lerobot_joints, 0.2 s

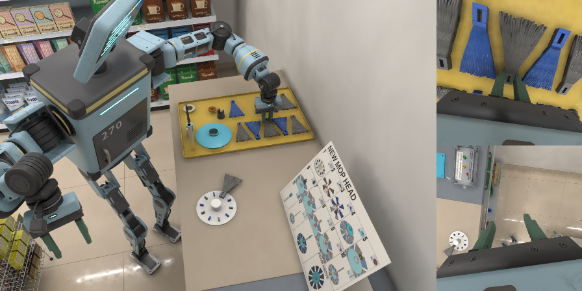R joints 134 73 -87 111 -90 104 -121, 437 -423 356, 32 -14 -94, -39 -92 0, 60. L joints 103 78 -108 92 -92 68 -30, 416 531 23, 0 0 -100, -70 -72 0, 19. Torso joints 478. Base. Camera 966 -489 1073, -44 53 -73, 80 60 -5
{"right_j1.pos": 134.1, "right_j2.pos": 72.7, "right_j3.pos": -87.3, "right_j4.pos": 110.8, "right_j5.pos": -89.8, "right_j6.pos": 104.4, "right_j7.pos": -121.0, "right_grip.pos": 55, "left_j1.pos": 103.3, "left_j2.pos": 77.9, "left_j3.pos": -108.3, "left_j4.pos": 91.8, "left_j5.pos": -91.5, "left_j6.pos": 68.4, "left_j7.pos": -30.0, "left_grip.pos": 17, "t1.pos": 478.1, "forward.pos": 0.0, "left.pos": 0.0, "turn_left.pos": 0.0}

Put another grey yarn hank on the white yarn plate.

{"right_j1.pos": 134.1, "right_j2.pos": 72.7, "right_j3.pos": -87.3, "right_j4.pos": 110.9, "right_j5.pos": -89.8, "right_j6.pos": 104.4, "right_j7.pos": -121.0, "right_grip.pos": 55, "left_j1.pos": 106.3, "left_j2.pos": 79.0, "left_j3.pos": -105.7, "left_j4.pos": 95.1, "left_j5.pos": -91.6, "left_j6.pos": 74.1, "left_j7.pos": -28.0, "left_grip.pos": 10, "t1.pos": 478.2, "forward.pos": -0.1, "left.pos": 0.0, "turn_left.pos": 0.0}
